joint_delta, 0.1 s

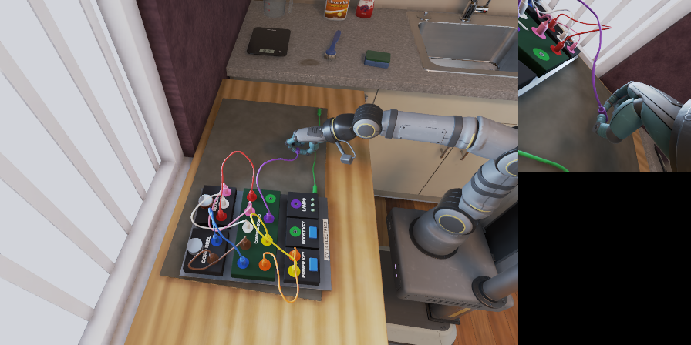R joints 34 -7 23 104 4 29 -8, 525 -71 982, 26 -12 -96, 96 -10 27, 2, tips 15 28 90, 15 48 92, 5 37 53. Torso joints 358. Base. Camera 548 506 1623, 9 -61 -79, -99 -14 -1

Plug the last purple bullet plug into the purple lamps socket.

R444468428537727475363498t500505497i501494497m500500500
